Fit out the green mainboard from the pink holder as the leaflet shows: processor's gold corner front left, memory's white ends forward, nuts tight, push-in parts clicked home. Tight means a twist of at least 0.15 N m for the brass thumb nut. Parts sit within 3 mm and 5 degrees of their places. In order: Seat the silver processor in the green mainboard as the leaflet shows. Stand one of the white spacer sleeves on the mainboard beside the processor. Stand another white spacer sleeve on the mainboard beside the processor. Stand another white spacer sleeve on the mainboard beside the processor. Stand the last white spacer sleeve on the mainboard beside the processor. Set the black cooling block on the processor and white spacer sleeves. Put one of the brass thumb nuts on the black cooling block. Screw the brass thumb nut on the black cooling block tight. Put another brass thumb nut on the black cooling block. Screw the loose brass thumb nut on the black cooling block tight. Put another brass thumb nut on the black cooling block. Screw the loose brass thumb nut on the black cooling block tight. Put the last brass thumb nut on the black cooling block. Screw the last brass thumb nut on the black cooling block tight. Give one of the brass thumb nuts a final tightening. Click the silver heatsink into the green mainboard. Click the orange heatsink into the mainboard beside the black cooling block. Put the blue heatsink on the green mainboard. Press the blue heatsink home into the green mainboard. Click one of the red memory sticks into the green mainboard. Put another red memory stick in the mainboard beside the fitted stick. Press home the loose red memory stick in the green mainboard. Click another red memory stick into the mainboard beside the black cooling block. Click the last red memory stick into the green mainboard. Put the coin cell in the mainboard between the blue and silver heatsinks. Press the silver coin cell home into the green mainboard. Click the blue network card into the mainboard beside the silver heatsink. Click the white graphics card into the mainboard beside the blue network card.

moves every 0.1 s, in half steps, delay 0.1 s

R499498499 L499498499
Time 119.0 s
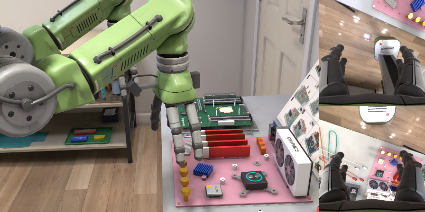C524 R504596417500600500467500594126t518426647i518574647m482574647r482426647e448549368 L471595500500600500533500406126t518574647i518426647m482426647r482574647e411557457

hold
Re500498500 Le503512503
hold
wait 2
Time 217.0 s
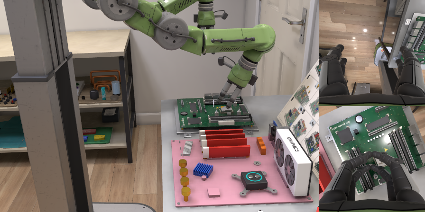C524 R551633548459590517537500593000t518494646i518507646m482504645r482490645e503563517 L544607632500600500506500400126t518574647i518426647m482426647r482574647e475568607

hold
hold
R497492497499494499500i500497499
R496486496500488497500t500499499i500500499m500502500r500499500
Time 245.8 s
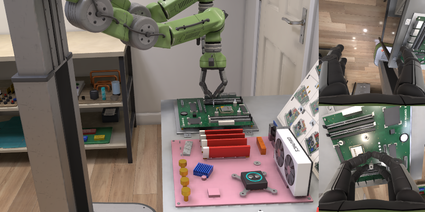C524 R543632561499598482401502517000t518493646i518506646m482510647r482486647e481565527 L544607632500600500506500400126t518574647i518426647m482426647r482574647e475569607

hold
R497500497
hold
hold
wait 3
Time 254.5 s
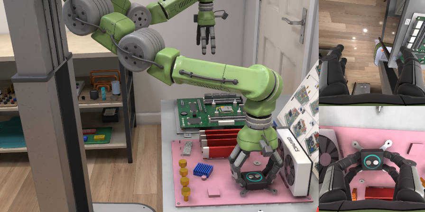C524 R555643449500600500400500492048t518469646i518533646m482533646r482469646e486566481 L544607632500600500506500400126t518574647i518426647m482426647r482574647e475569607

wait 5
R497478503
R497460511500502500500
R497450532500510500500
R496448555500520500500
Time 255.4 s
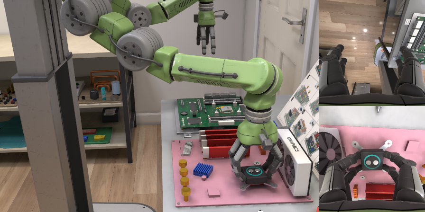C524 R554638451500600500400500493048t518469646i518533646m482533646r482469646e485566482 L544607632500600500506500400126t518574647i518426647m482426647r482574647e475569607

R495454578501528499500
R497466592501534499500
R496482593501538501500
R498488589501538501500
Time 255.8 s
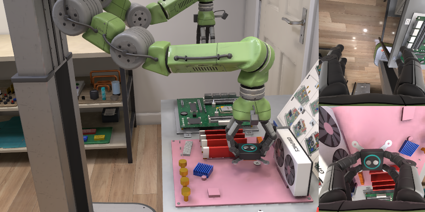C524 R554630467501600500401501514048t518469646i518533646m482533646r482469646e480567489 L544607632500600500506500400126t518574647i518426647m482426647r482574647e475569607

R496494585503538500500
R498494581501538499500
R498494578501538499500
R497494576503538500500
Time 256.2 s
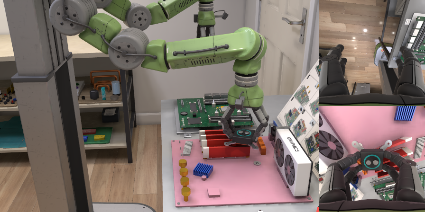C524 R554629484502600500409502541048t518469646i518533646m482533646r482469646e477569495 L544607632500600500506500400126t518574647i518426647m482426647r482574647e475569607

R497496573503538500500
R498494572501538499500
R497494573501538499500
R495494572501538499500
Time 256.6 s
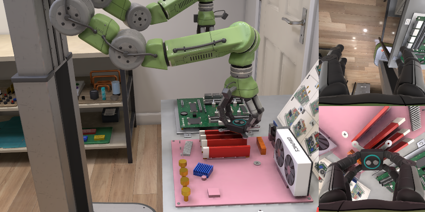C524 R554629502502600500426502567048t518469646i518533646m482533646r482469646e475571501 L544607632500600500506500400126t518574647i518426647m482426647r482574647e475569607

R497496571500538500500
R498494572503538500500
R497494573503536500500
R497494573501536499500
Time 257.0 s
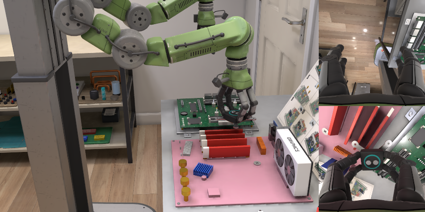C524 R554628515502600500444501583048t518469646i518533646m482533646r482469646e476571504 L544607632500600500506500400126t518574647i518426647m482426647r482574647e475569607

R497494576501538499500
R497494579501538499500
R498492583503538500500
R496494588503538500500
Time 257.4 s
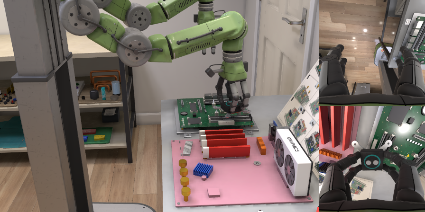C524 R554628531503600499468502595048t518469646i518533646m482533646r482469646e478571509 L544607632500600500506500400126t518574647i518426647m482426647r482574647e475569607

R496494590501536499500
R496496588500532500500e510498523 Le500492500
R498502575501526501500
R498512557501520501500
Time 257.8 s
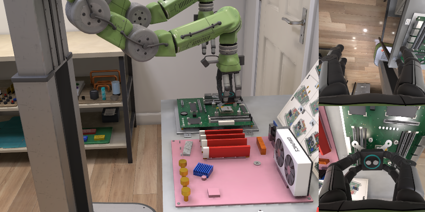C524 R554627550503600499492501600048t518469646i518533646m482533646r482469646e482570517 L544607632500600500506500400126t518574647i518426647m482426647r482574647e475568607

R499518531
R497520508
R497512497
R499502496501500499500
